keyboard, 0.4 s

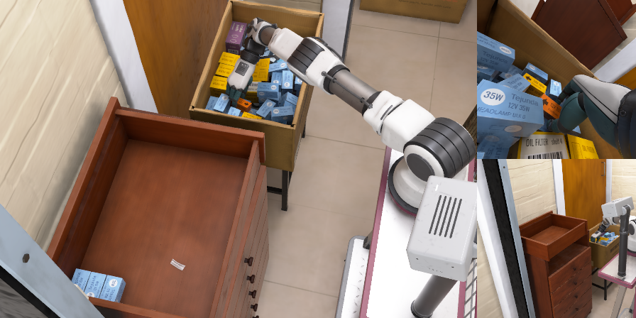R -89 1582 1161, -19 97 -18, -48 -25 -84, 21, tips 15 22 125, 15 72 126, 6 43 74, -10 40 66. Camera 2175, -5 86 51, 100 6 0

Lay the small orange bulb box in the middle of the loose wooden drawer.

> x21 thumb 0 2 -1 index 0 -3 -1 ring 0 0 -1
